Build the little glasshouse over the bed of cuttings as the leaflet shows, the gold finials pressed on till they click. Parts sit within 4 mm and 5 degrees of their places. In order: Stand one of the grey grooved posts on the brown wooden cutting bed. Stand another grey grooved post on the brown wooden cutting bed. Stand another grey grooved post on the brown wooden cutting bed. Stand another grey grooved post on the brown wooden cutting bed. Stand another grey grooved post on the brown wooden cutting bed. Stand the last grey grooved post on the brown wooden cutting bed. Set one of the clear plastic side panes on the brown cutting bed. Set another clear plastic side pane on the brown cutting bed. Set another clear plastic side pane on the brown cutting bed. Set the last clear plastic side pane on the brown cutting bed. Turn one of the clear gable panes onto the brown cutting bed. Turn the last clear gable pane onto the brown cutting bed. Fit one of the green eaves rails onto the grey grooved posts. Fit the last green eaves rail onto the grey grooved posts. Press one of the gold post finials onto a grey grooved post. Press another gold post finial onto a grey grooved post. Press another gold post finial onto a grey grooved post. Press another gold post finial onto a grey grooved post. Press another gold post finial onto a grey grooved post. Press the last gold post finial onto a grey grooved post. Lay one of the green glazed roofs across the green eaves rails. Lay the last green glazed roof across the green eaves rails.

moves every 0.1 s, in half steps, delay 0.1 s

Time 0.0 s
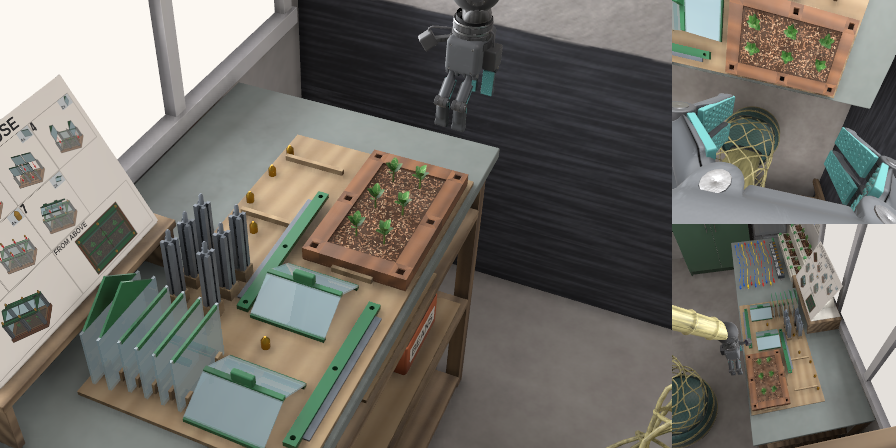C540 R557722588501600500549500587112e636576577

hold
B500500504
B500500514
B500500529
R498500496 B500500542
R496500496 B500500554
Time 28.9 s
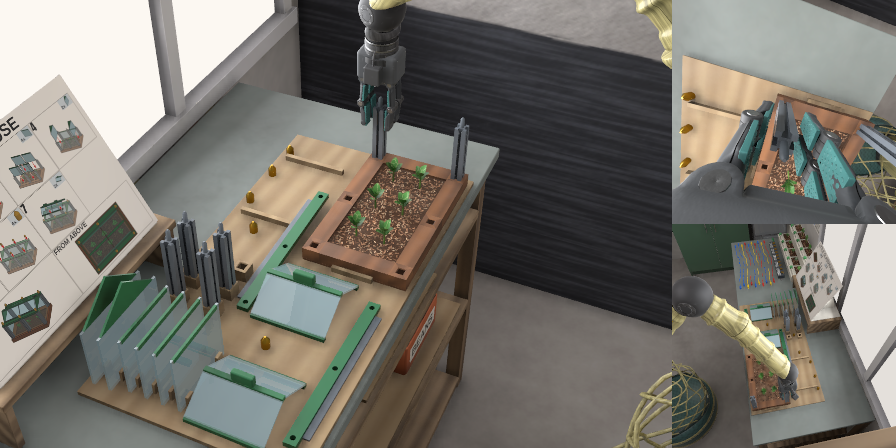C540 R524761640502600498591498458036e572605590

hold
hold
R502482499
R502458499
R501430497
R499412496
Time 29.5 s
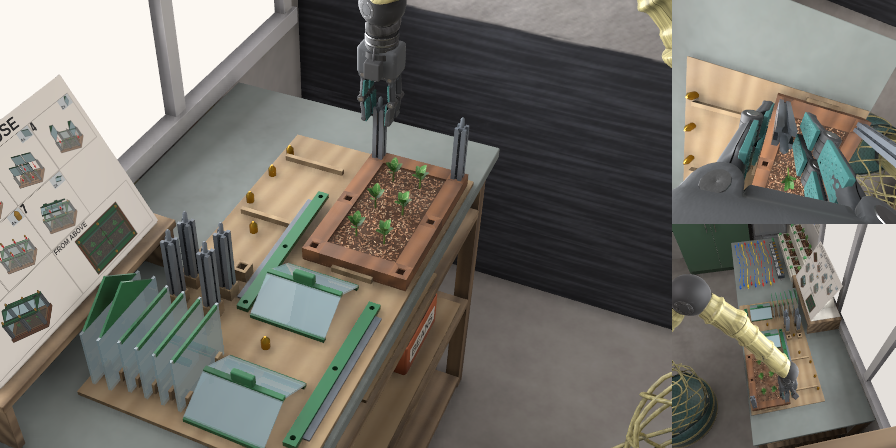C540 R524757640502600498591498458036e573602589

R492410488
R484422477
R464442454
R448462431
R438478419
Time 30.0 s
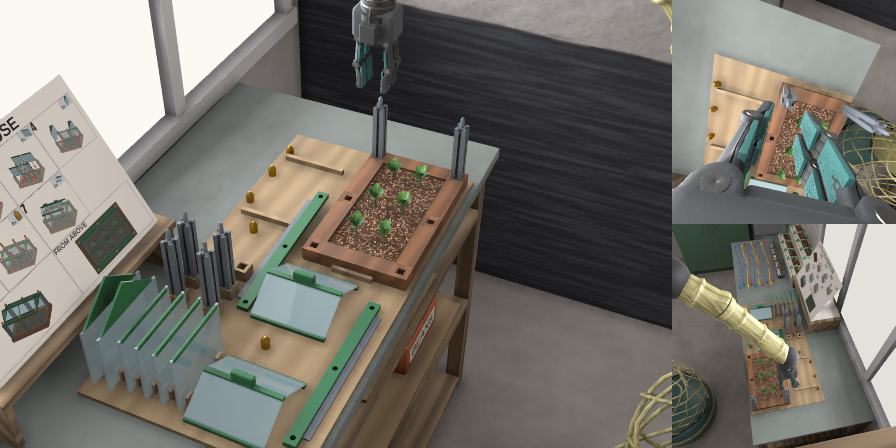C540 R520736635501600498591498458036e579591577

R436490413e473502443
R436498413e471506447
R437500415e469508444
R434502414e469510444
R435502411e470514445
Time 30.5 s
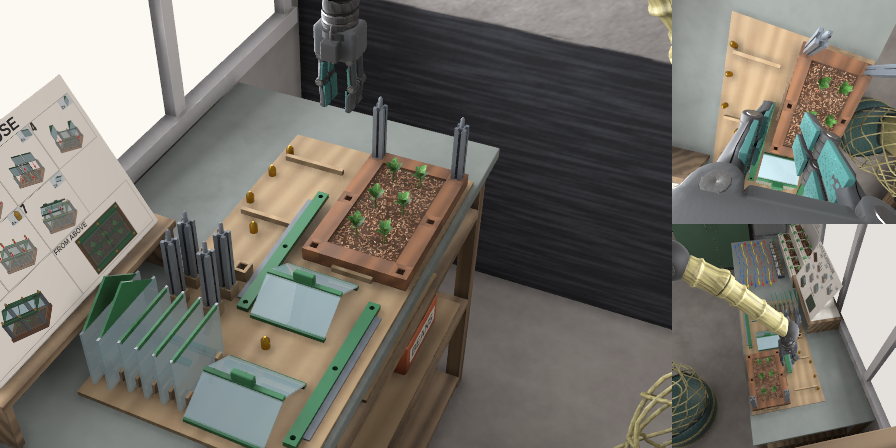C540 R503733613502600499591498458036e571592560

R436500413e472514444
R437500415e472516444
R434500414e474518445
R436502413e474520445
R437500415501502502500e476520446
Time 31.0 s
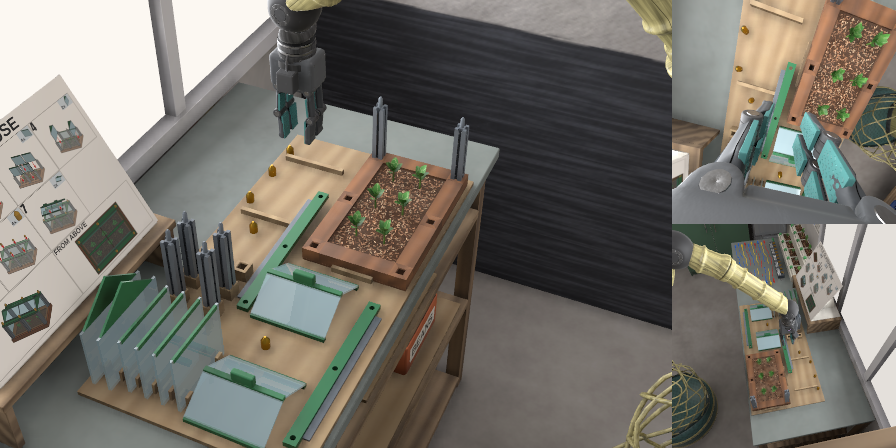C540 R485733589502600499591498458036e563597543

R436500413e475522449
R436502413e475526449
R434504414e475530449
R435508416e473534453
R438514416e471538454
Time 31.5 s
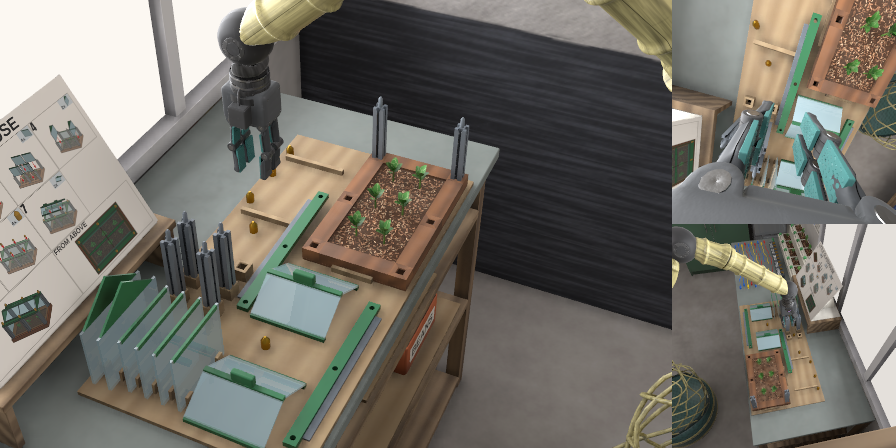C540 R468734566502600500590498457036e556604528

R448530427
R458546442
R475550466
R490542490
R500522500
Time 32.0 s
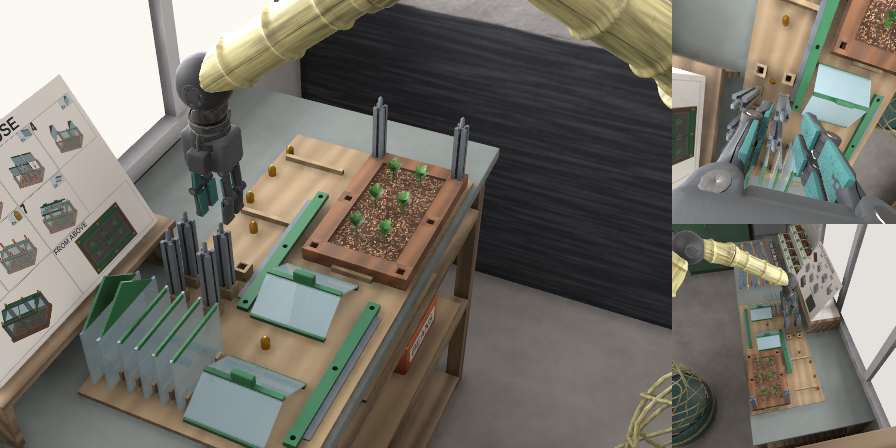C540 R455743549502600500590498457036e547615519

hold
hold
hold
R500500500
hold
hold
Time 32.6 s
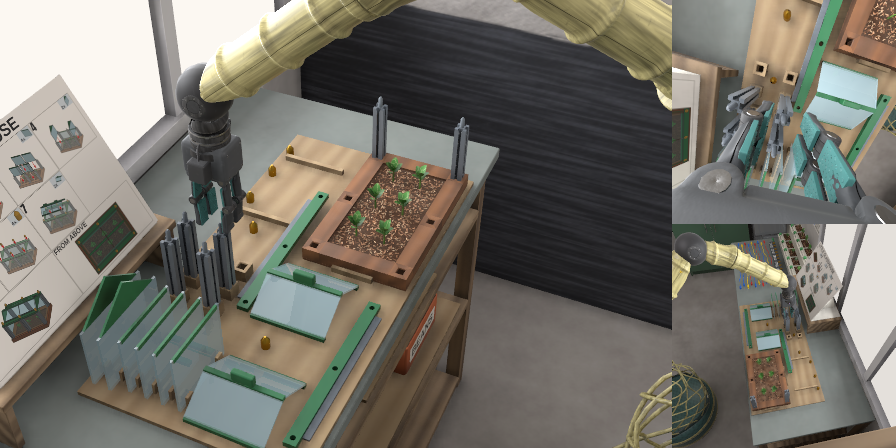C540 R454746549501600500590499457036e546617519

R501500502
hold
hold
hold
R501518497
R501540497
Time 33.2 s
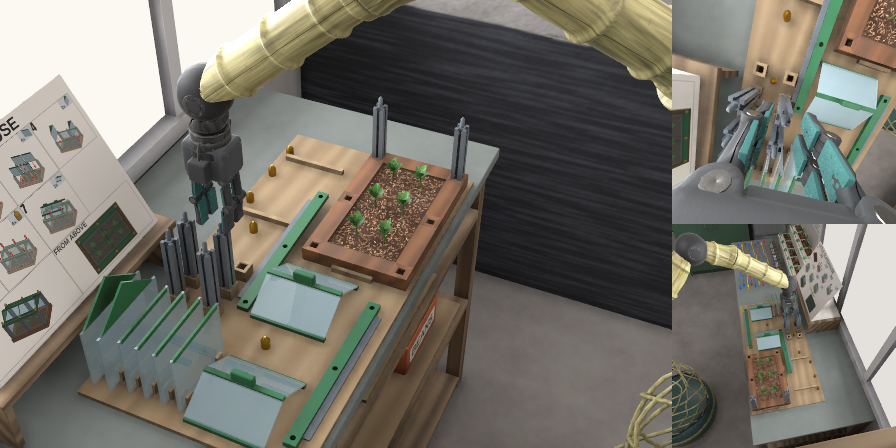C540 R455746549501600500590499457036e546617520

R501558497
R500562500
R502548499
R500528500
R502512499
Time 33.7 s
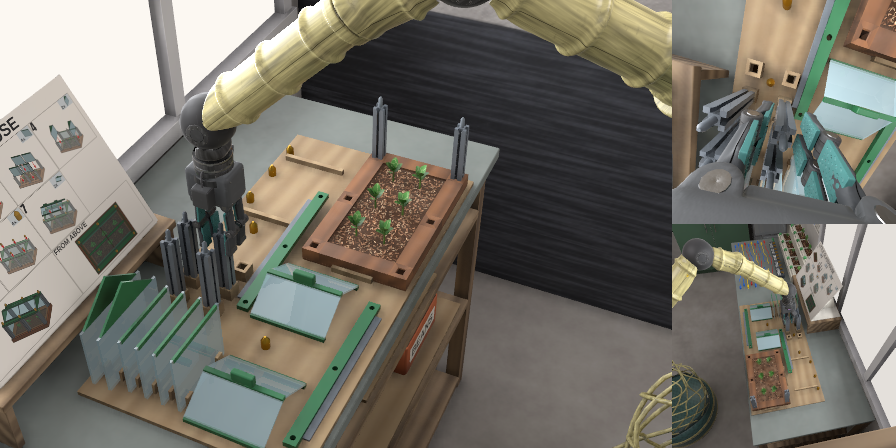C540 R455759549502600500590498457036e542624520

hold
hold
R499498498498498501464
hold
R500500500500500500500
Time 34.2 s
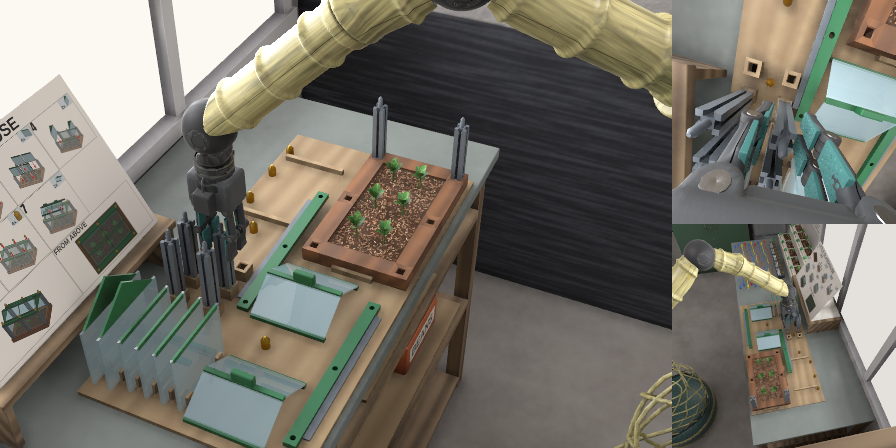C540 R455761549501600499590499457034e541625521

hold
hold
hold
R500484500
R500464500
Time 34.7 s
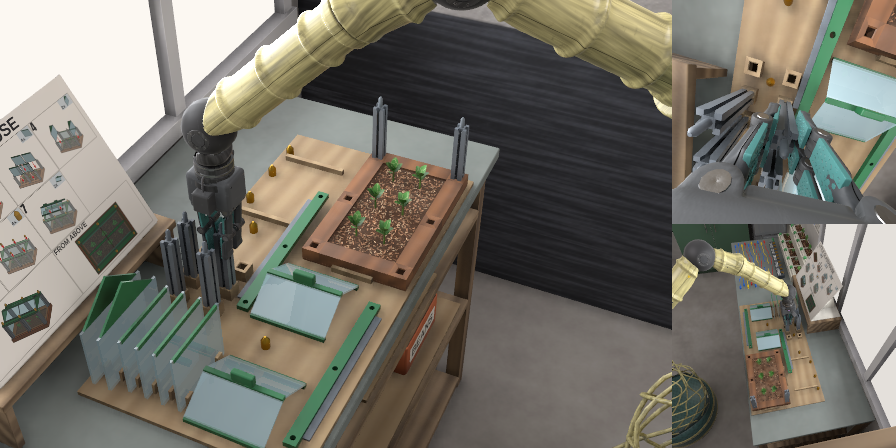C540 R455761549501600499590499457021e541625521

R503438501
R512424504
R535426515
R562440528
R584458537
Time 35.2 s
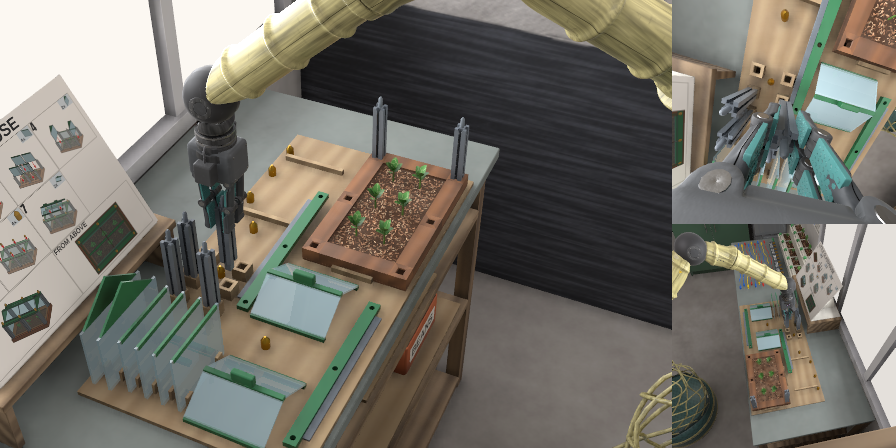C540 R458745550501600500590499457021e548614520

R597472543
R603486544
R603492544
R604494546
R604492546
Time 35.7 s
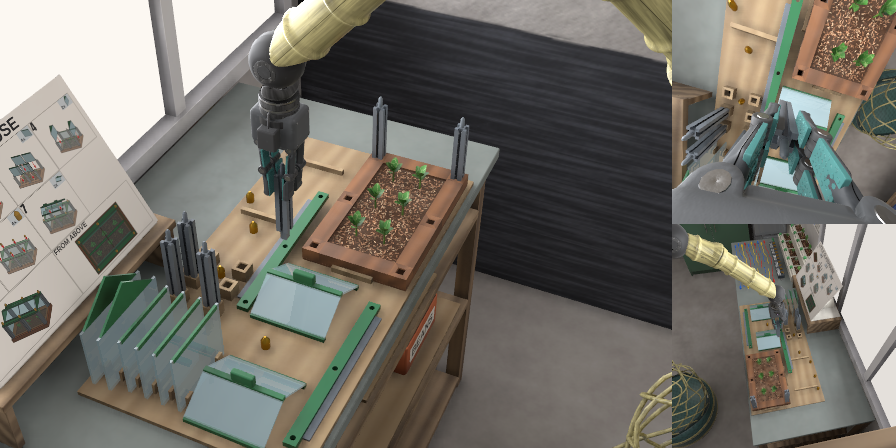C540 R483739561500600499590499457021e562597526

R604492546
R604494546
R604494546
R604494546e550464538
R604496546e549468539
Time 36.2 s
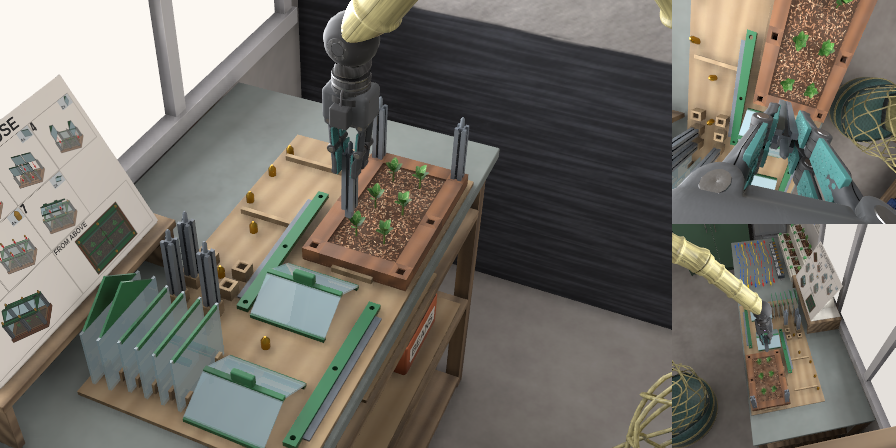C540 R511737573500600499590499457021e576585536

R603502544e544474540
R600514543e538480545
R596526541e527490550
R579542534e506504552
R557556527e484518552
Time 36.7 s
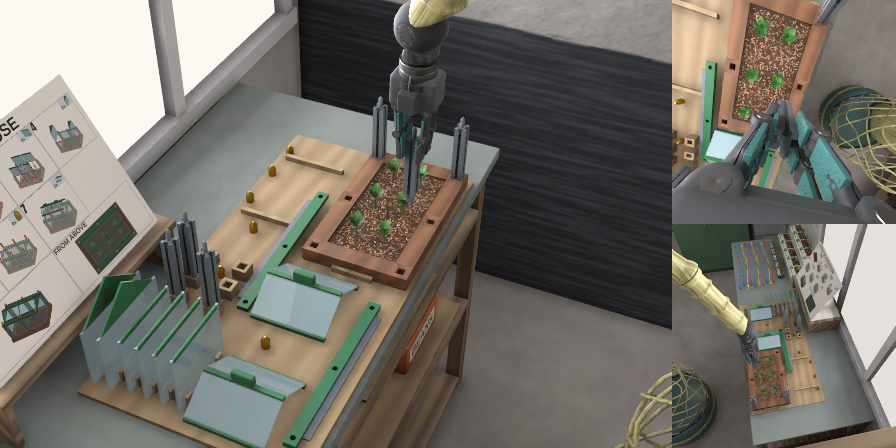C540 R539740585500600498590499457021e587578549

R532558515e470526542
R511546505502500499500e471526529
R502524499e482516512
Re495506503
R502498499
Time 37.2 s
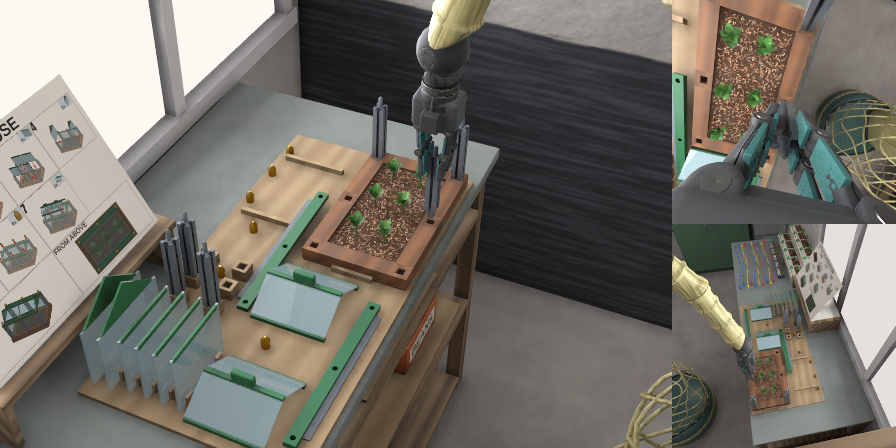C540 R547752588501600499591498458021e582583559

hold
hold
R499504498
R499508498499500498500
R499510498
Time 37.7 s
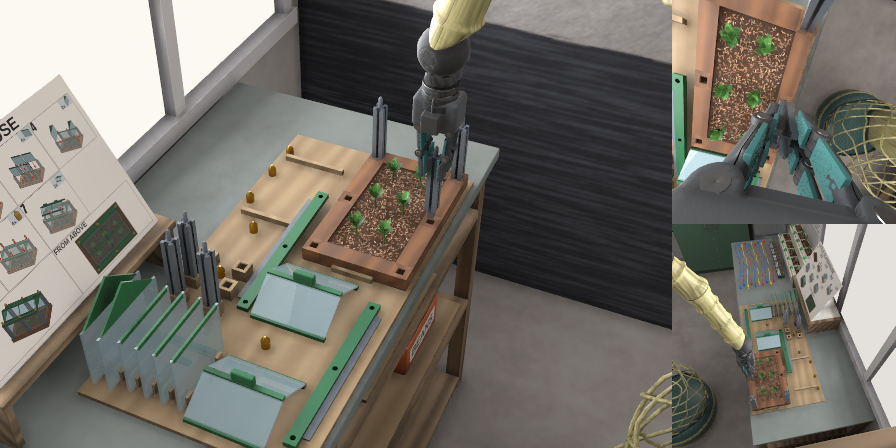C540 R547753588501600499591498458021e582584559

R499510498
R501508497
R502508499
R500508500
R500510500
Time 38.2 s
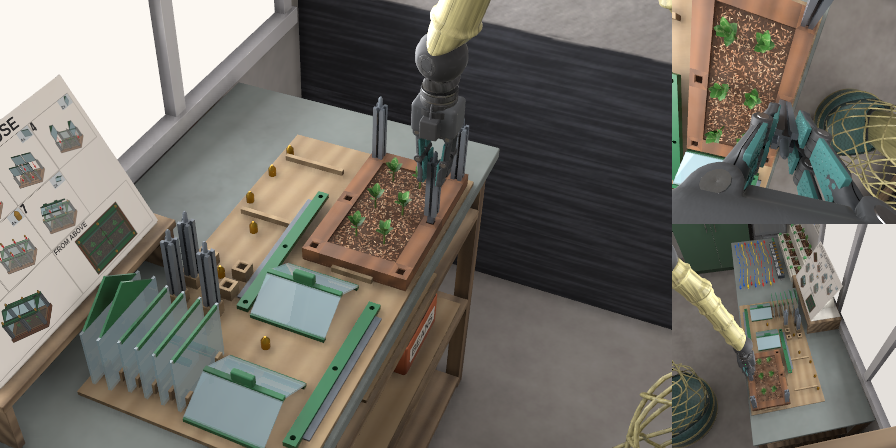C540 R547755588502600498591498458021e580586561

R500510500
R502510499
R502510499
R502510499
R500508500
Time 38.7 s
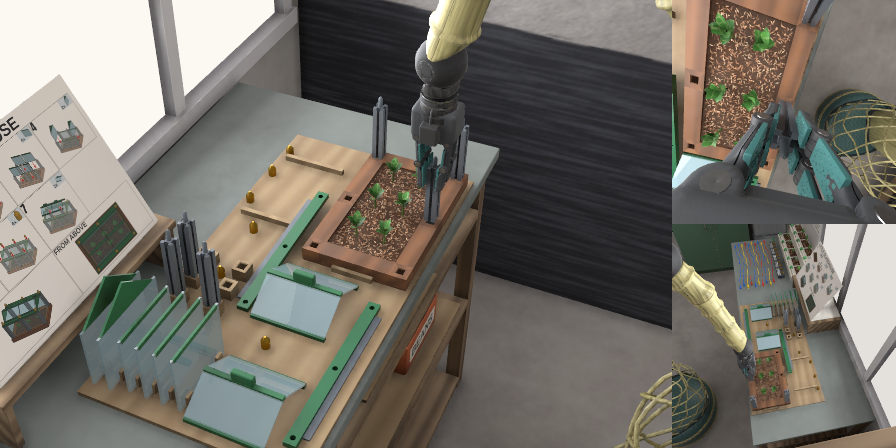C540 R547758588502600498591498458021e578588563

R500508500
hold
hold
hold
R500500500500500500515
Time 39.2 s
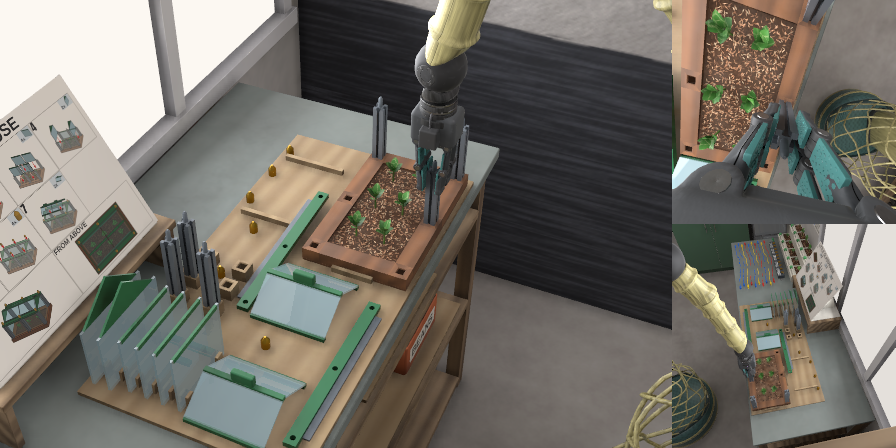C540 R547760588502600498591498458021e577589564

hold
hold
hold
hold
hold
R502480499
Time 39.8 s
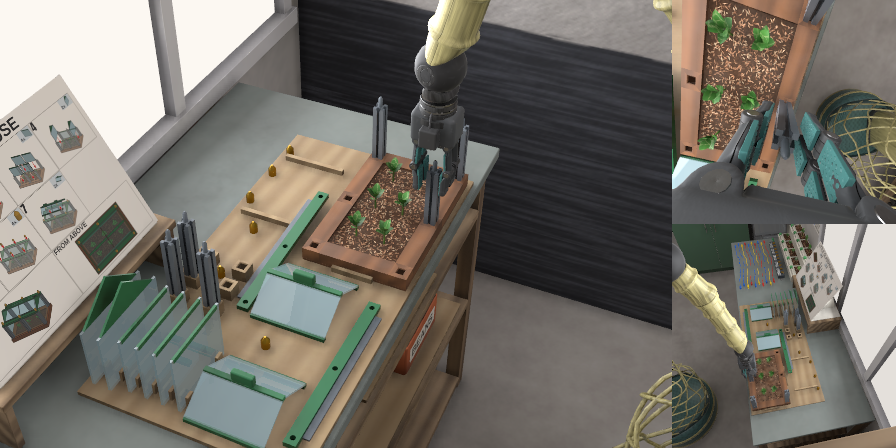C540 R546760588502600498591498458036e577589564

R502456499
R501426497
R498408497
R481408494e555454446
R460424488500500500500
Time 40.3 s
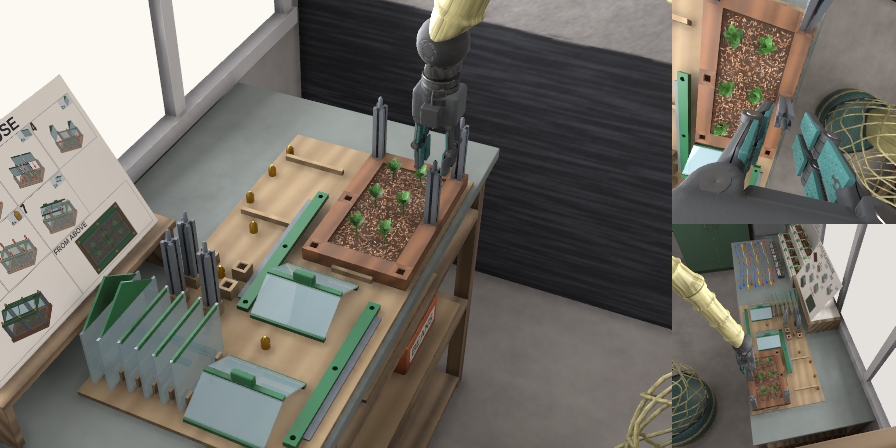C540 R546746588501600498591498458036e586580555

R430450480
R405470470
R393486467
R390494466
R391500468
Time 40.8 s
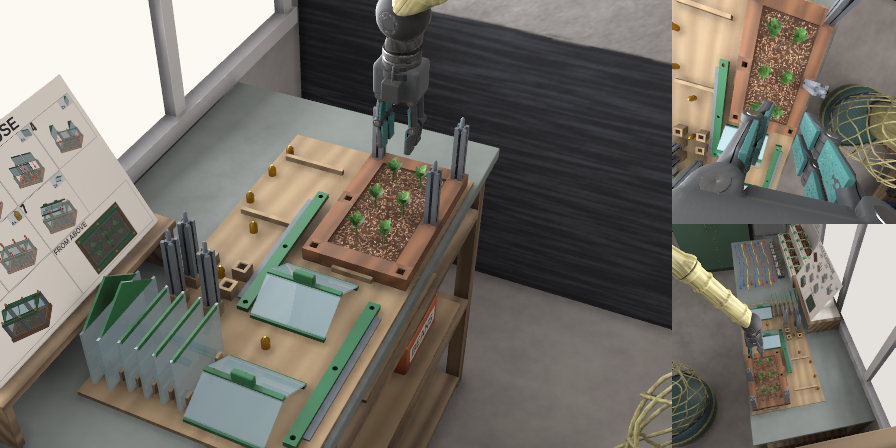C540 R527733582502600498590498458036e585579542

R393502467
R391502465
R390502466e449540479
R391502468e449544482
R393502467e450546481
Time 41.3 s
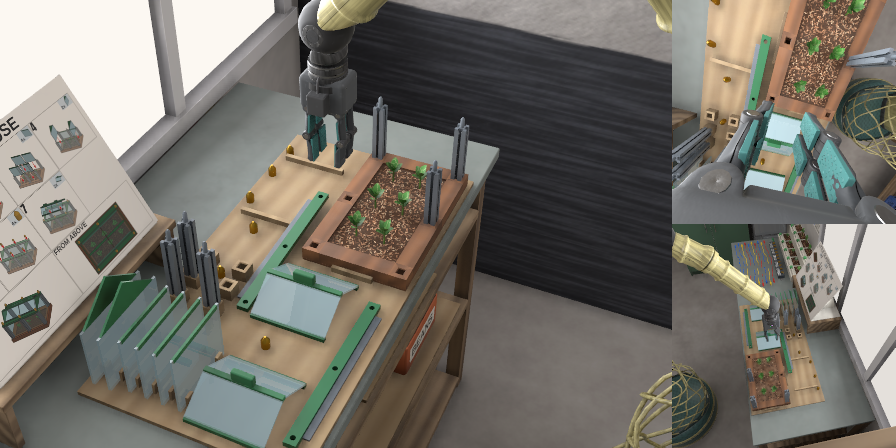C540 R497733573502600499590497457036e570590533

R391502465e449548482
R391500465e450552483
R391500468501500502500e449554486
R392504469e449560489
R393508467
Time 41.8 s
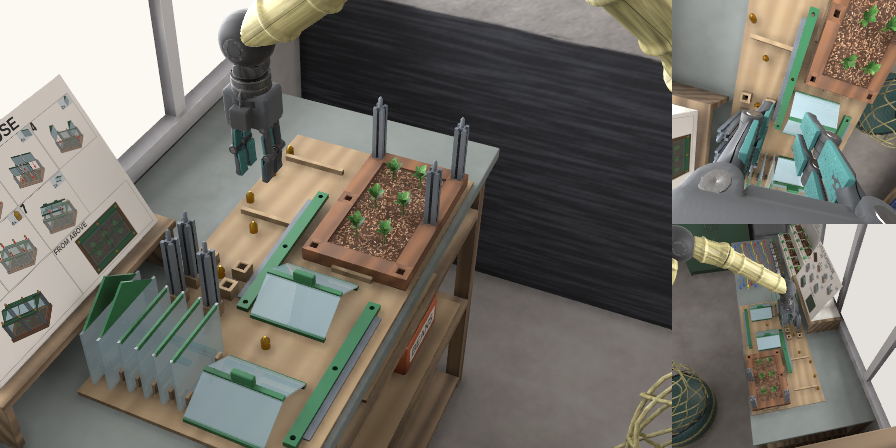C540 R468733565503600499590497457036e556604528

R395516467
R406530472
R422546478
R452550487
R481544496
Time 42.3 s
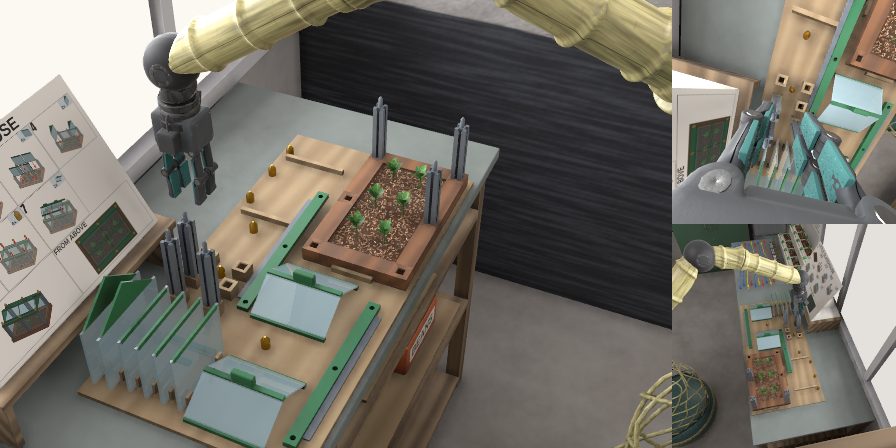C540 R441739557503600500590497457036e541624526

R498524501
hold
R500500500
hold
hold
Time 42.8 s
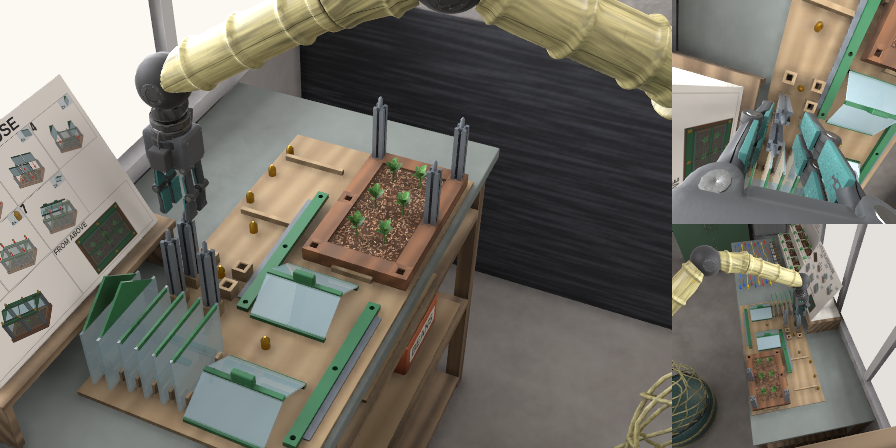C540 R439745556502600500590498457036e538629526

hold
R503518501
R503540501501500502500
R500558500
R500562500
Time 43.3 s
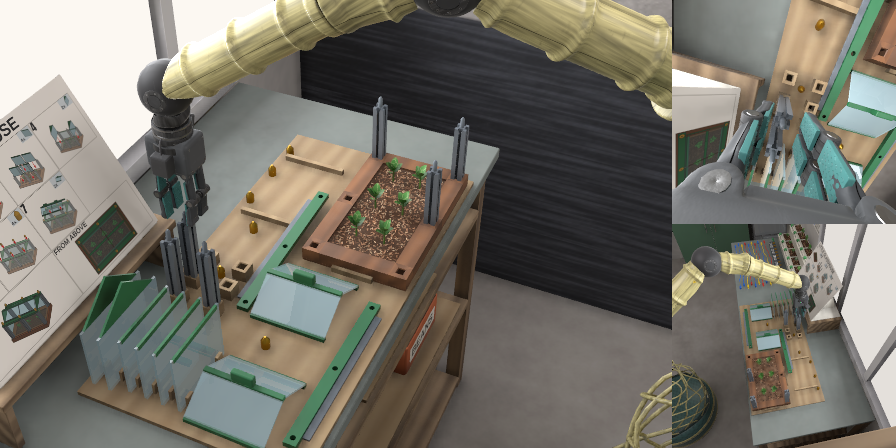C540 R439750556501600500590499457036e537631526

R502548499
R502530499
R502512499
hold
hold
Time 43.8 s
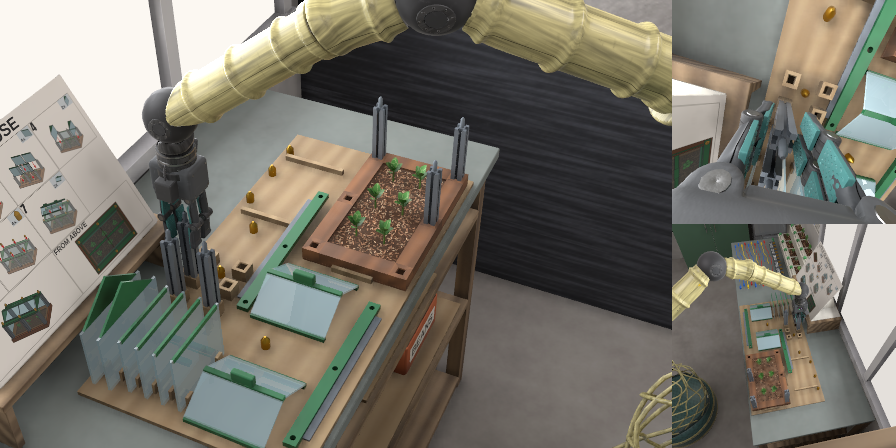C540 R439761556501600500590499457036e534637527

R500498500500500500464
hold
hold
hold
hold
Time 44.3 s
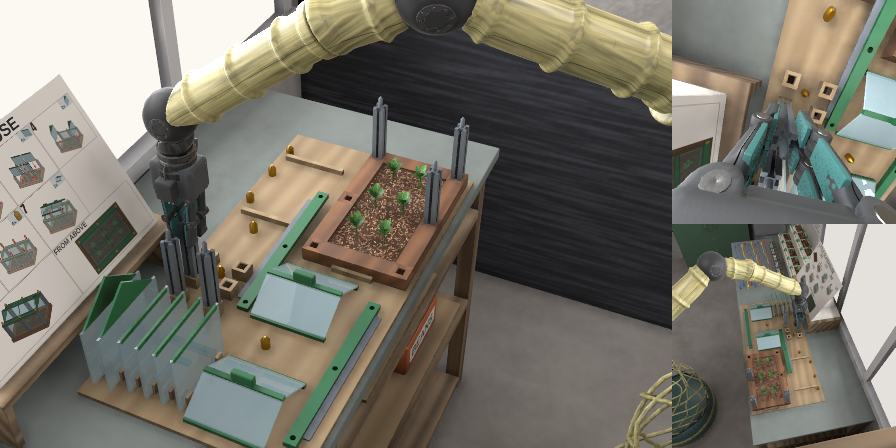C540 R439761556501600500590499457021e535637527

hold
R499484498
R500466500
R503442501
R508426504
R527426518
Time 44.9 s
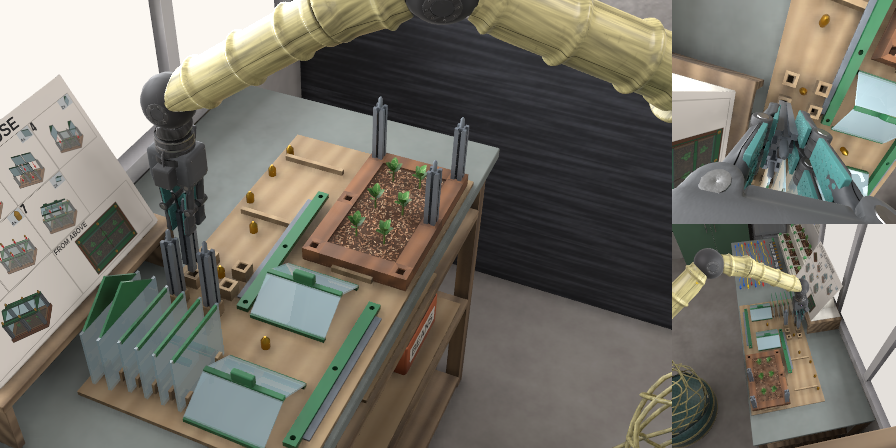C540 R439752557501600500590499457021e536633527

R548438535
R568458550
R579474560
R586488562
R587494564
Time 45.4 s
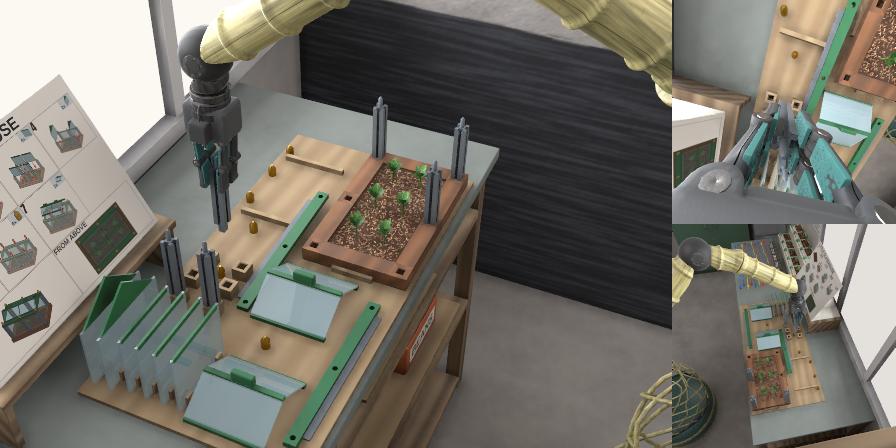C540 R455740568500600500590499457021e546616531

R587496564
R587496564
R587496564
R589496563
R587496564
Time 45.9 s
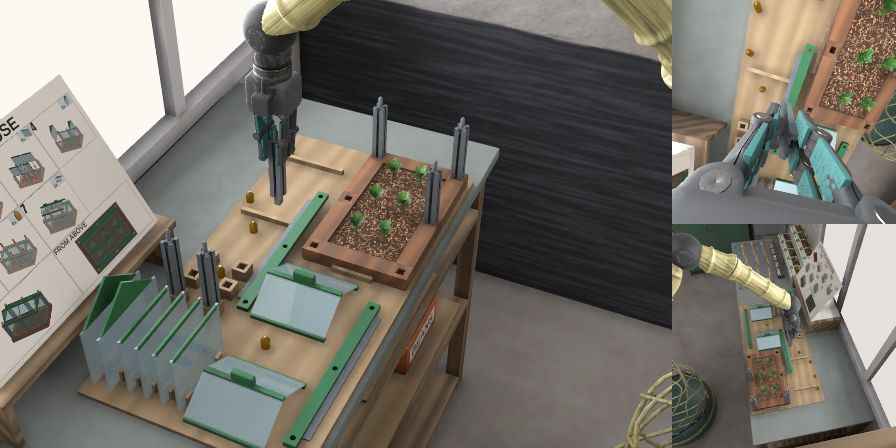C540 R479739586501600499590499457021e557603541

R587498564
R587506564
R585516561
R572534553
R554548541
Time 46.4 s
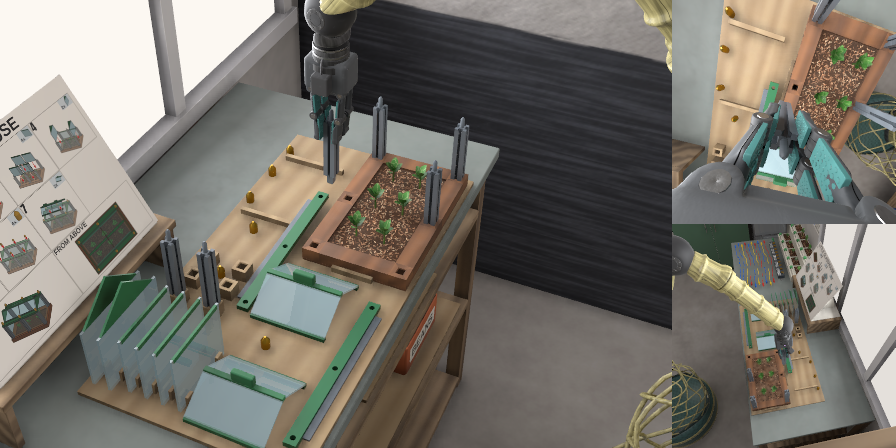C540 R503742603501600499590499457021e567594554

R529550521
R512542507
R503522501
hold
hold
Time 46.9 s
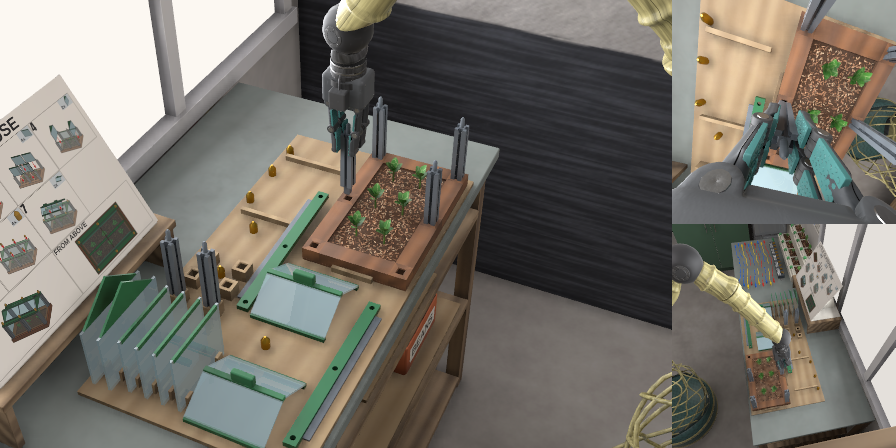C540 R508752607501600499590498457021e565598561

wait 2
R499500498
hold
R501498497
hold
R499498498
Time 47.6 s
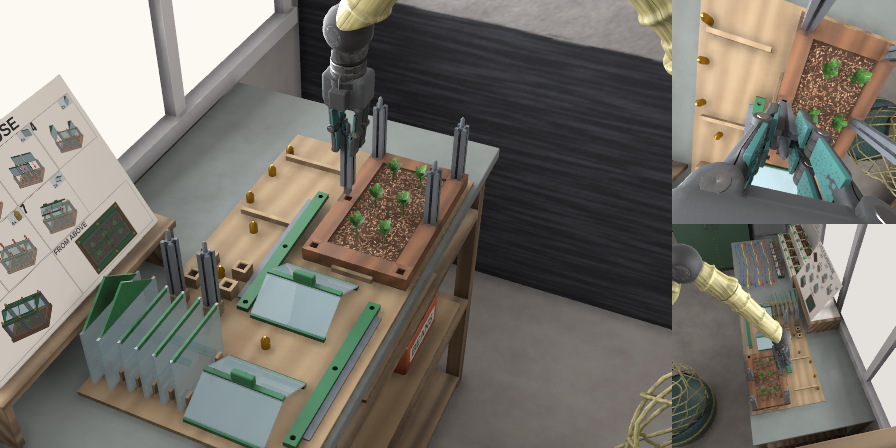C540 R508752607501600499590499457021e565598561

hold
R500502500
R502506499499498498500
R501508497
R501510497
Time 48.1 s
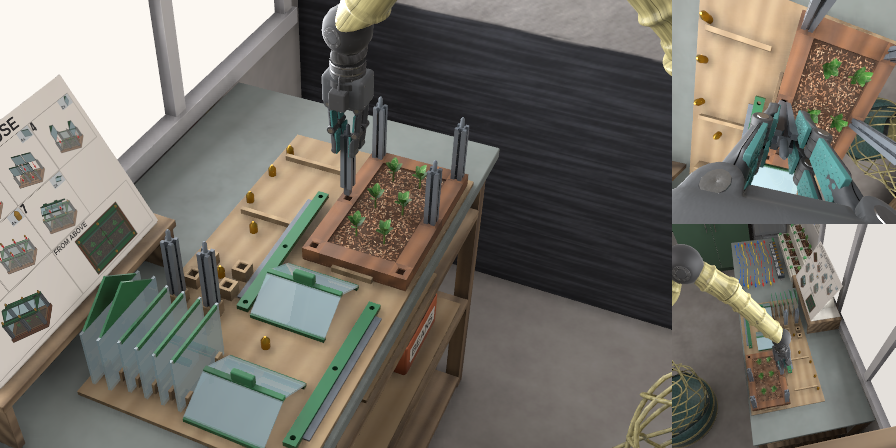C540 R508753607502600499591498458021e564599562

R502510499
R502510499
R502510499
R500510500e498506508
R499508498e498506508
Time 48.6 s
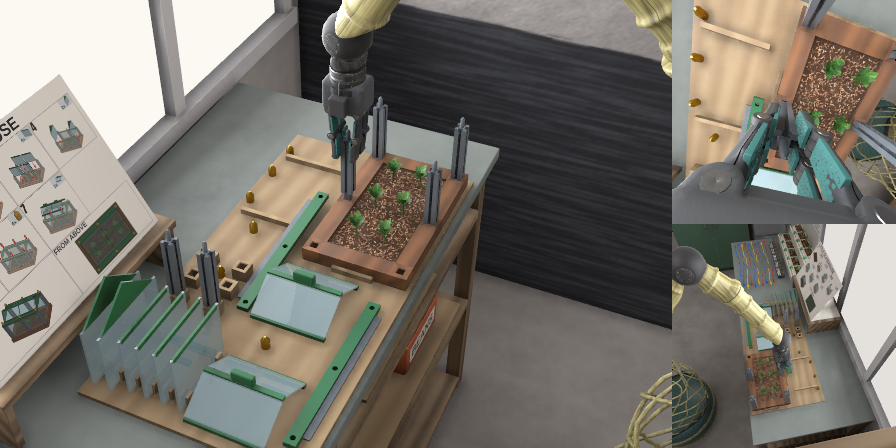C540 R508756607502600499591498458021e563600562

R499508498e496504505
R501508497e496504505
R502510499
R500510500
R500508500
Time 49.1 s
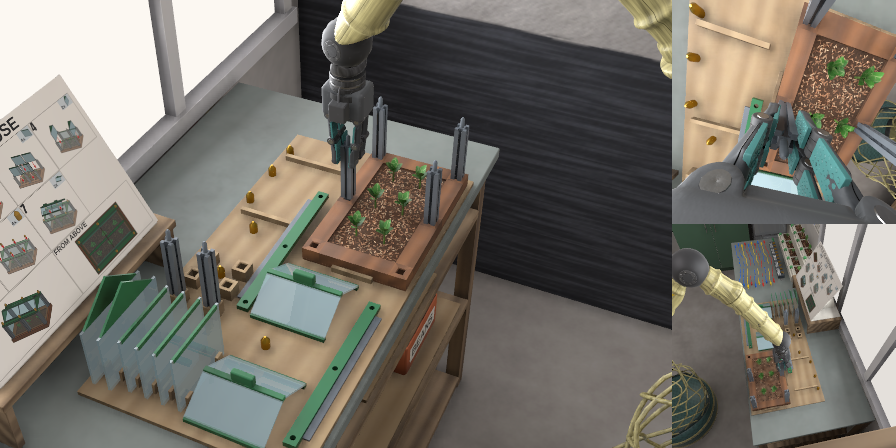C540 R508759606502600499591498458021e562602564

R500506500
hold
hold
hold
R501500497500500500515
hold
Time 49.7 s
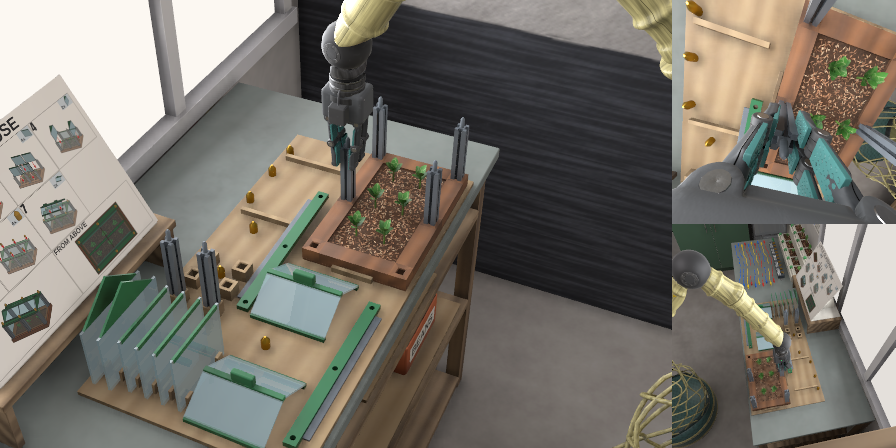C540 R508760607502600499591497458021e561603565

hold
hold
hold
hold
R500482500
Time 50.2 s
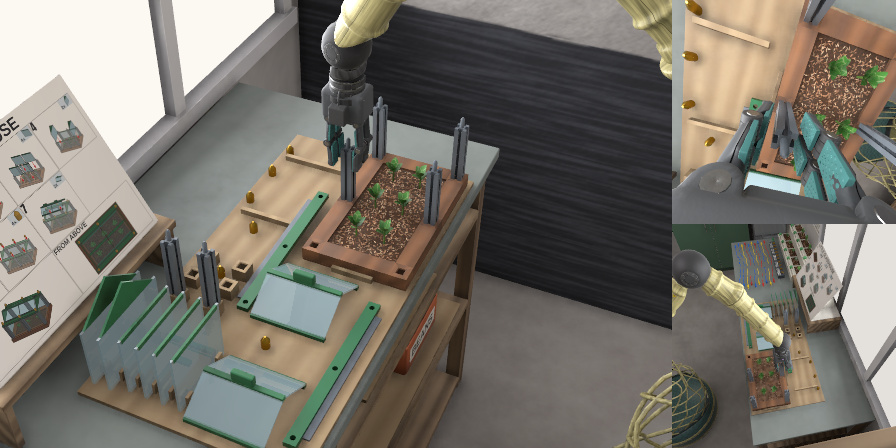C540 R508760606502600499591497458036e561603564

R500460500
R502432499
R499414496
R491414487
R480426475
